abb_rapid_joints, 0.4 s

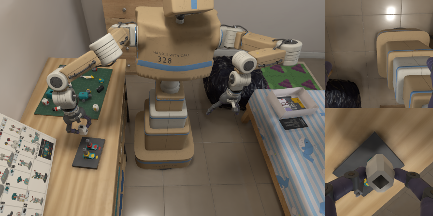R joints 118 0 121 89 62 27 55, 400 -462 921, -1 4 -100, -60 80 4, 32, tips 0 -23 145, 0 26 146. L joints 115 32 -99 118 -84 19 -95, 345 220 967, 0 0 -100, 0 -100 0, 126, tips 0 75 146, 0 -74 147. Torso joints 469. Base. Camera 943 -171 1784, -61 9 -79, 6 100 7
T_ROB_R: MoveAbsJ [118.2,0.2,121.2,89.1,61.8,27.5,54.8], vmax, fine, tool0;
T_ROB_R: g_MoveTo 31.6;
T_ROB_R: Set_thumb [0.0,-22.6,145.0];
T_ROB_R: Set_index [0.0,25.5,146.3];
T_ROB_L: MoveAbsJ [115.1,32.2,-99.2,117.9,-83.8,18.9,-94.8], vmax, fine, tool0;
T_ROB_L: g_MoveTo 126.1;
T_ROB_L: Set_thumb [0.0,74.6,146.0];
T_ROB_L: Set_index [0.0,-74.0,146.6];
Set_torso [468.7];
Set_base [0.0,0.0,0.0];

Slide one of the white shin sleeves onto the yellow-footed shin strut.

T_ROB_R: MoveAbsJ [117.0,6.2,130.0,67.6,61.5,38.4,69.1], vmax, fine, tool0;
T_ROB_R: g_MoveTo 16.9;
T_ROB_R: Set_thumb [0.0,19.0,119.5];
T_ROB_R: Set_index [0.0,-33.4,100.4];
